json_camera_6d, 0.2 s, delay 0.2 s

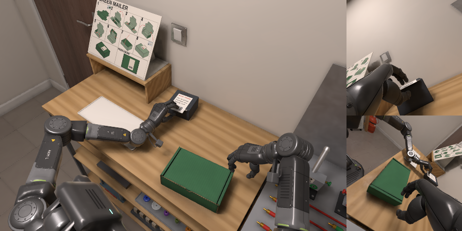R 232 191 815, 1 69 72, -83 -40 39, 39, tips 15 19 125, 23 74 125, 7 74 125, -10 40 66, -21 39 59. L 6 -22 1107, 63 -14 76, -23 91 35, 22, tips 14 -28 124, 23 -65 125, 6 -66 126, -10 -40 66, -21 -39 60. Base. Camera 1686, 0 -69 -73
{"right": {"position": [0.232, 0.191, 0.815], "rotation": [-0.553, 0.604, -0.574, -0.833, -0.396, 0.386], "gripper": 0.039, "thumb": [0.015, 0.019, 0.125], "index": [0.023, 0.074, 0.125], "middle": [0.007, 0.074, 0.125], "ring": [-0.010, 0.040, 0.066], "little": [-0.021, 0.039, 0.059]}, "left": {"position": [0.006, -0.022, 1.107], "rotation": [0.743, 0.395, -0.541, -0.225, 0.908, 0.353], "gripper": 0.022, "thumb": [0.014, -0.028, 0.124], "index": [0.023, -0.065, 0.125], "middle": [0.006, -0.066, 0.126], "ring": [-0.010, -0.040, 0.066], "little": [-0.021, -0.039, 0.060]}, "base": [0.000, 0.000, 0.000]}

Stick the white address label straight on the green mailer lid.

{"right": {"position": [0.232, 0.191, 0.814], "rotation": [-0.553, 0.604, -0.574, -0.833, -0.396, 0.386], "gripper": 0.039, "thumb": [0.015, 0.019, 0.124], "index": [0.024, 0.074, 0.125], "middle": [0.007, 0.074, 0.125], "ring": [-0.010, 0.040, 0.066], "little": [-0.021, 0.039, 0.059]}, "left": {"position": [0.012, -0.032, 1.115], "rotation": [0.744, 0.394, -0.540, -0.224, 0.908, 0.355], "gripper": 0.023, "thumb": [0.015, -0.028, 0.124], "index": [0.023, -0.065, 0.125], "middle": [0.006, -0.066, 0.126], "ring": [-0.010, -0.040, 0.067], "little": [-0.020, -0.039, 0.059]}, "base": [0.000, 0.000, 0.000]}
